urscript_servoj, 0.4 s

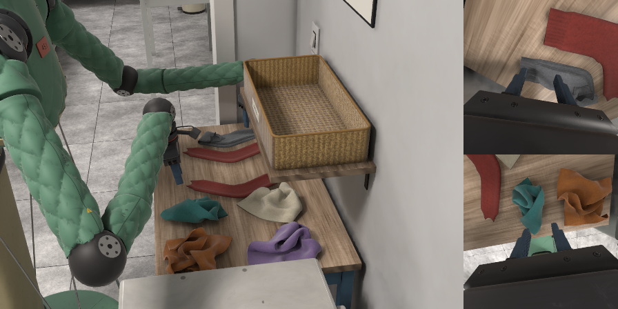R joints 33 47 -63 137 41 -100 74, 484 -143 961, 17 0 -98, 2 -100 0, 42. L joints 25 31 -24 89 38 -101 -44, 783 357 846, -1 0 -100, -90 -43 1, 55. Torso joints 856. Base. Camera 495 -1550 1871, 9 85 -52, 99 -12 -3
servoj([0.5736, 0.8218, -1.1022, 2.3975, 0.7156, -1.7429, 1.2878]) # right
rq_move(157) # right
servoj([0.4443, 0.5398, -0.4181, 1.5537, 0.6568, -1.7607, -0.7682]) # left
rq_move(128) # left
set_torso([0.856])
set_base([0.000, 0.000, 0.0000])

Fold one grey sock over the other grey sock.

servoj([0.5737, 0.8216, -1.1021, 2.3965, 0.7161, -1.7426, 1.2872]) # right
servoj([0.4500, 0.5394, -0.4197, 1.5352, 0.6557, -1.7497, -0.7782]) # left
rq_move(135) # left
set_base([0.000, 0.000, -0.0002])
